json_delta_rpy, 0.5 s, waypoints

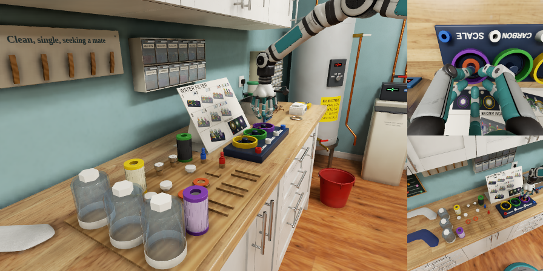R 757 -116 109, 0 0 -100, 68 73 0, 31, tips 0 -23 147, 22 -8 147, 14 19 147, -14 19 147, -23 -8 147. Base. Camera 168 903 416, 66 -68 -33, -72 -69 -3

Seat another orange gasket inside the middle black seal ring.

{"arm": {"position": {"x": -12.3, "y": 71.0, "z": 30.0}, "rotation": {"roll": 0.0, "pitch": 0.2, "yaw": 0.0}, "grip": 0.19, "thumb": {"thumb_x": 0.0, "thumb_y": 0.3, "thumb_z": -0.2}, "index": {"index_x": -0.4, "index_y": 0.3, "index_z": -0.2}, "middle": {"middle_x": -0.5, "middle_y": -0.4, "middle_z": -0.2}, "ring": {"ring_x": 0.4, "ring_y": -0.6, "ring_z": -0.2}, "little": {"little_x": 0.5, "little_y": 0.2, "little_z": -0.2}}}
